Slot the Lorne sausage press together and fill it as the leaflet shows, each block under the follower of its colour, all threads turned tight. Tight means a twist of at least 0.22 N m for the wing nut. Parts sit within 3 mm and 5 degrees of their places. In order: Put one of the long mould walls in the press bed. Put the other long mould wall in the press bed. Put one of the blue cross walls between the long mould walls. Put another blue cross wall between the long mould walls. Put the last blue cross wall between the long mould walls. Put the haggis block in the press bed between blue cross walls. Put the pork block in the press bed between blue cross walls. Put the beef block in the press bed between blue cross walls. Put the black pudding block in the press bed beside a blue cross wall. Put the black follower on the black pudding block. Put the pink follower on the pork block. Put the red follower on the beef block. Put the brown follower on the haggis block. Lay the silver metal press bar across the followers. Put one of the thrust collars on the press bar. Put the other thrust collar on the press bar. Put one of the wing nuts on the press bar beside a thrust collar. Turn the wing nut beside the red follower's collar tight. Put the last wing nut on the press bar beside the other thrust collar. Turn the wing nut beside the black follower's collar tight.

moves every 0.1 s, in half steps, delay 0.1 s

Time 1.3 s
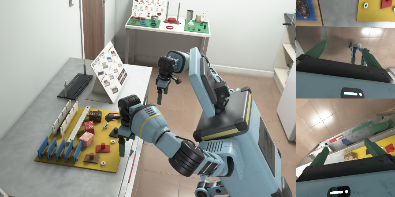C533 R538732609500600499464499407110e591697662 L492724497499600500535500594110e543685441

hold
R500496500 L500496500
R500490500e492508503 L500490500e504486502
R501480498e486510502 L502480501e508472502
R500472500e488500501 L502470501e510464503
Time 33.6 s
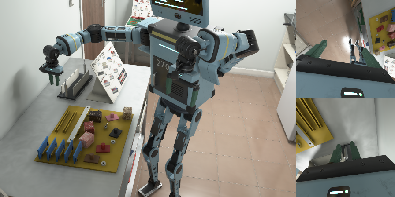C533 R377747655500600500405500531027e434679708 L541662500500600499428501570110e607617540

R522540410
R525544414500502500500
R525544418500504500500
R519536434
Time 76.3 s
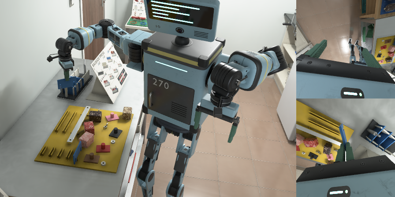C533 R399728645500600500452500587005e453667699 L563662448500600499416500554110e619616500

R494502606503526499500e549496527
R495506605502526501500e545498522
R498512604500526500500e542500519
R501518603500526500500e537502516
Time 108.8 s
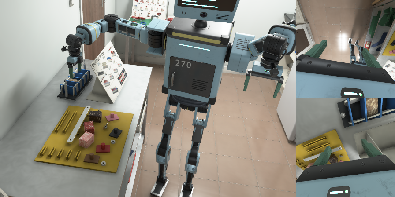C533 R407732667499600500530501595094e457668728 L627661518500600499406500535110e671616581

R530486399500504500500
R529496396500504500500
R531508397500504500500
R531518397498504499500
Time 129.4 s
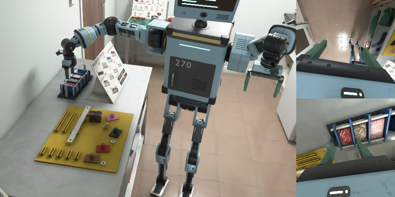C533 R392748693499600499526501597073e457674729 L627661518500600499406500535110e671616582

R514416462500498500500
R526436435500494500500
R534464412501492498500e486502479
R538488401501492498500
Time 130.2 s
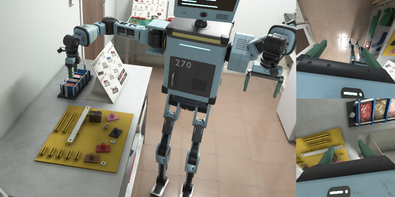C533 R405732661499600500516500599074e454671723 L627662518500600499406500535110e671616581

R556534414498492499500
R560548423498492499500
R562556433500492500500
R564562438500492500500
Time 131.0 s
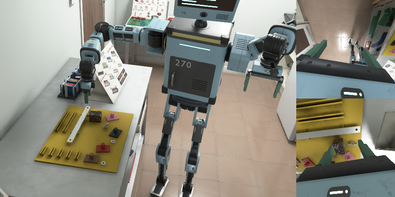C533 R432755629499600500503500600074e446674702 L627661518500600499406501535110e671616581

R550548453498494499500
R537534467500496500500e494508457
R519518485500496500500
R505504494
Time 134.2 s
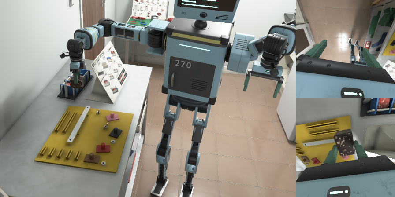C533 R412730647500600498509502600050e449671714 L627662518500600499406500535110e671616581

R431500582502504501500e508506520
R436504584502504501500
R450508591502506501500
R466514599500506500500
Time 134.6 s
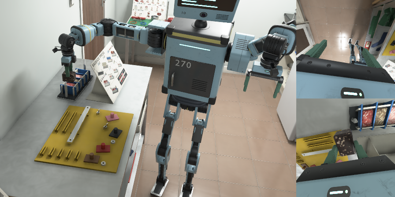C533 R397731666500600499512501599050e452672719 L627662518500600499406500535110e671616581

R489520604500506500500
R504524605
R511526604502504501500e539506557
R514526603e542508554
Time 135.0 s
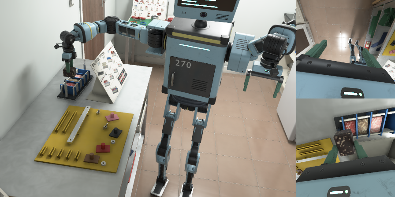C533 R395736689500600499516501599050e458671730 L627661518500600499406500535110e671616581

R517526602500504500500e542504550
R517528602500506500500e540502545
R517526602500506500500e539504539
R516526604e536506536
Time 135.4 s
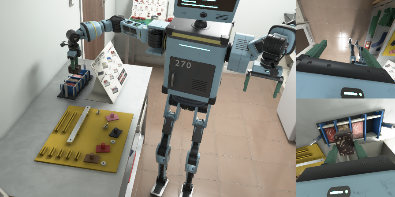C533 R398742711500600499520501598050e467673741 L627661518500600499406500535110e671616581

R517528602503504499500e534508530
R515526597502506501500e530510526
R512520580
R510512556500502500500
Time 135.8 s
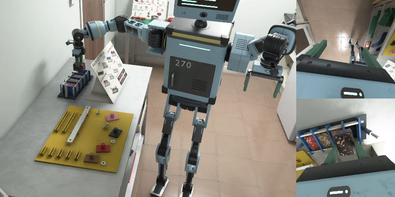C533 R401749733500600500523500597050e474675748 L627662518500600499406500535110e671616581

R506506528
hold
R498498499
hold
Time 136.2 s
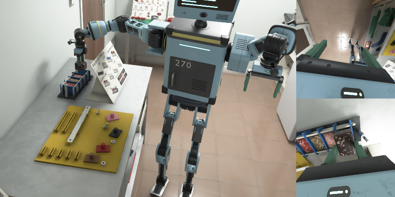C533 R402750738500600500523500597050e476675749 L627661518500600499406500535110e671616581

R500500500
R500508500498500499500
R500516500
R501518498
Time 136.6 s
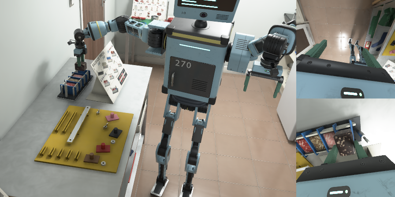C533 R402751739500600499523501597050e476676749 L627661518500600499406500535110e671616581

R501516498
R500516500500498500500
R502520501
R500528500
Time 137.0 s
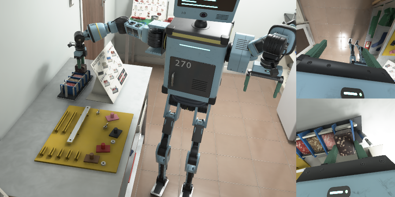C533 R402756738500600499523501597050e475677748 L627661518500600499406500535110e671616581

R500534500e494522495
R501534498
R501528498
R500516500
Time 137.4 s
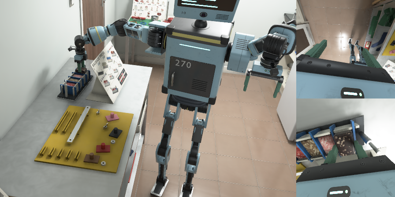C533 R402763738500600499523501597050e474681747 L627661518500600499406500535110e671616581

hold
hold
hold
R500500500500500500511
hold
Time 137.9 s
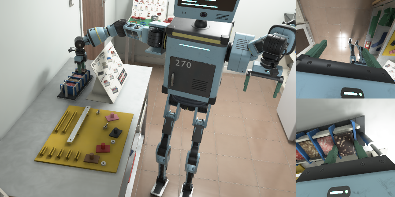C533 R402764738500600499523501597050e474682746 L627661518500600499406500535110e671616581

hold
hold
R500486500
R500460500
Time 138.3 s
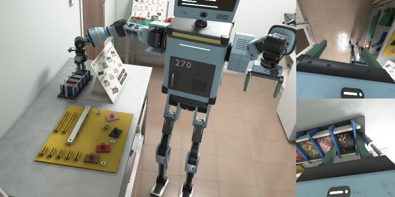C533 R402764738500600499523501597061e474682746 L627661518500600499406500535110e671616581

R500442500
R501436498e513476511
R503442477498500499481e512480508
R504456446500498500500e501482503
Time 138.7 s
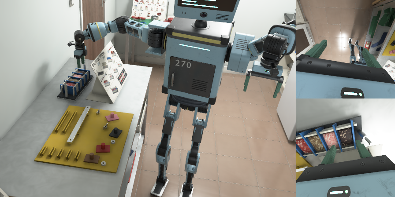C533 R402752737500600499523501597061e476677749 L627662518500600499406500535110e671616581

R507468419500494500500e493484496
R507476401500494500500e484486488
R508480394500494500500e478490482
R508480393500494500500e473494478
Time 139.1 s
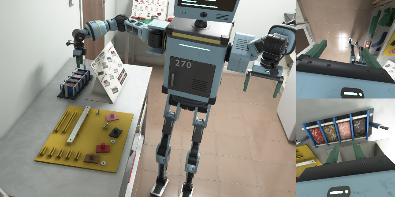C533 R404745719500600499519501598042e475673748 L627662518500600499406500535110e671616581

R508480394500494500500e469496473
R508482393498492499500e465498467
R508480393498492499500e461498461
R508480393500494500500e460498455
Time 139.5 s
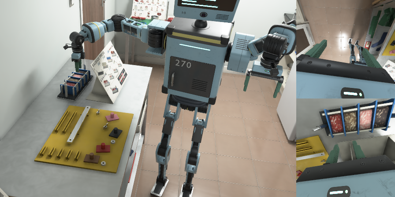C533 R406740695500600499513501599042e468672742 L627661518500600499406500535110e671616581

R508480393500494500500e460500454
R508480393500494500500e459502448
R510482394500494500500e458500441
R511484392500492500500e459500435
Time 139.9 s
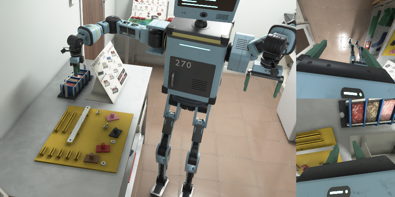C533 R408735671500600500509500600042e459672732 L627661518500600499406500535110e671616581

R520490396500492500500
R531498397498494499500
R546514407500494500500
R560526416500492500500
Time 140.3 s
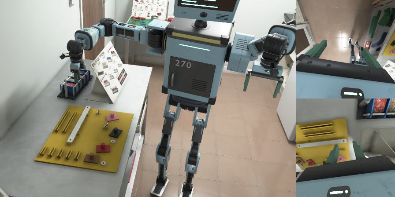C533 R414734648501600500504500600042e451672718 L627661518500600499406500535110e671616581

R569534425500494500500
R572540431497494501500
R573542433498494499500
R574540432500494500500
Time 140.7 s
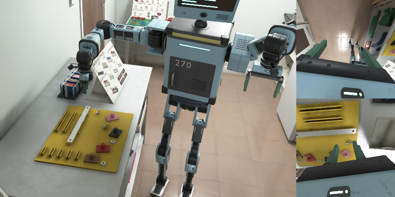C533 R429742632500600500499500600042e447672707 L627661518500600499406500535110e671616581

R574542432500492500500
R576542433500492500500
R576540433500494500500e492512427
R574540432498494499500e495510420
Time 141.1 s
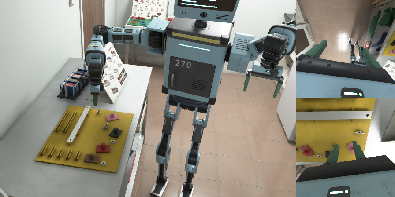C533 R446751617500600501493499600042e444675693 L627661518500600499406501535110e671616581

R574540432498494499500
R574542432500494500500
R574540432499494502500
R573540433499494502500
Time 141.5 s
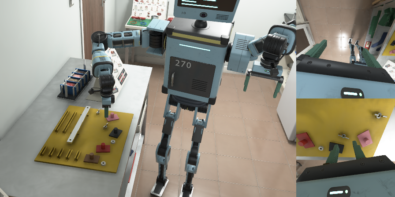C533 R462760602500600501489500599042e444679674 L627661518500600499406501535110e671616581

R565536441500494500500
R549528455
R529516472498498499500e513506464
R514506489
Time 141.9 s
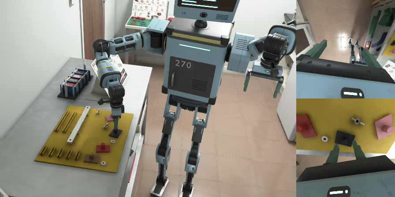C533 R475767590500600501486499599042e448685658 L627662518500600499406500535110e671616581

hold
hold
hold
hold
R495524502
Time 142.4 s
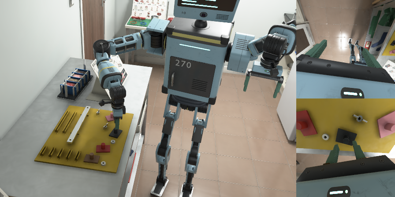C533 R476768590500600500485500599042e449684656 L627662518500600499406500535110e671616581

R494546504
R496550503
R498542499498498499500
R500524500
